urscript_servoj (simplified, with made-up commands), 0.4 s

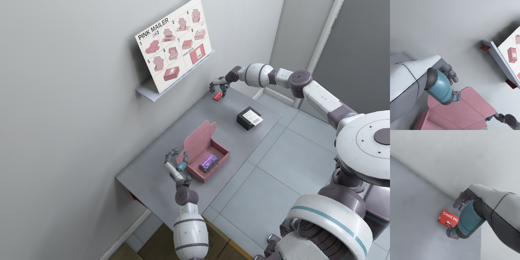R joints 90 36 -108 41 107 -30 -5, 943 -447 891, 1 1 -100, 100 10 1, 67, tips 21 14 154, 30 101 154, 5 102 155. L joints 38 60 -43 115 6 -15 140, 702 184 1107, 38 -91 -17, -92 -39 0, 30, tips 21 -33 153, 30 -83 155, 6 -83 155. Torso joints 549. Base. Camera 167 591 2212, 42 -41 -81, -75 -66 -5
right: servoj([1.5787, 0.6357, -1.8830, 0.7085, 1.8732, -0.5274, -0.0905])
right: rq_move(112)
right: set_thumb([0.021, 0.014, 0.154])
right: set_index([0.030, 0.101, 0.154])
right: set_middle([0.005, 0.102, 0.155])
left: servoj([0.6580, 1.0503, -0.7419, 2.0003, 0.1014, -0.2542, 2.4391])
left: rq_move(191)
left: set_thumb([0.021, -0.033, 0.153])
left: set_index([0.030, -0.083, 0.155])
left: set_middle([0.006, -0.083, 0.155])
set_torso([0.549])
set_base([0.000, 0.000, 0.0000])

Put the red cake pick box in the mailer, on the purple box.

right: servoj([1.5327, 0.6111, -1.8467, 0.6534, 1.8848, -0.5144, -0.1365])
right: rq_move(115)
right: set_thumb([0.021, 0.016, 0.154])
left: servoj([0.6595, 1.0493, -0.7421, 1.9997, 0.1015, -0.2543, 2.4387])
left: rq_move(192)
left: set_middle([0.006, -0.082, 0.155])
set_base([0.000, 0.000, 0.0002])
